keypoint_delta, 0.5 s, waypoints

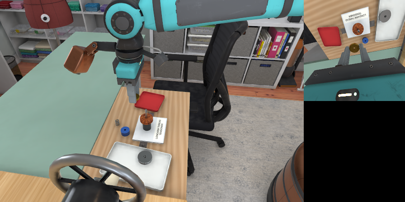R -59 370 460, 0 100 0, -17 0 -99, 29. Camera 1242, -1 65 76, 100 2 0

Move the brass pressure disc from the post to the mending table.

R477591520494501472504501528
